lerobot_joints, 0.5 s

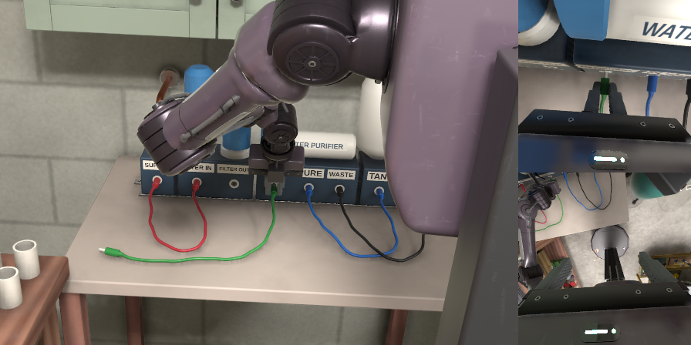R joints 163 -3 -116 82 -80 75 163, 373 44 588, 0 0 -100, 0 -100 0, 110. L joints 28 42 -35 79 -49 -45 86, 590 309 53, 42 5 -91, 11 -99 0, 13. Torso joints 847. Base. Camera -613 203 686, 89 10 -44, 14 -99 4
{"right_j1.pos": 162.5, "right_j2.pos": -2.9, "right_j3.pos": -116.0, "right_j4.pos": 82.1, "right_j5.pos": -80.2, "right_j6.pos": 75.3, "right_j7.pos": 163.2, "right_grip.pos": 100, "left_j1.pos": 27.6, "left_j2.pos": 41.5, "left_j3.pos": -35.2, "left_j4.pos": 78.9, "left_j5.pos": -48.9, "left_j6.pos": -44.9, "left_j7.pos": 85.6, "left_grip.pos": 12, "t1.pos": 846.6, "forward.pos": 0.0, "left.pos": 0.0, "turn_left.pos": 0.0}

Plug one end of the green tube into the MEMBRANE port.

{"right_j1.pos": 162.2, "right_j2.pos": -3.6, "right_j3.pos": -117.0, "right_j4.pos": 81.2, "right_j5.pos": -79.8, "right_j6.pos": 75.7, "right_j7.pos": 162.6, "right_grip.pos": 100, "left_j1.pos": 31.0, "left_j2.pos": 39.2, "left_j3.pos": -36.4, "left_j4.pos": 73.1, "left_j5.pos": -45.9, "left_j6.pos": -43.4, "left_j7.pos": 81.3, "left_grip.pos": 0, "t1.pos": 846.5, "forward.pos": -0.3, "left.pos": 0.0, "turn_left.pos": 0.1}
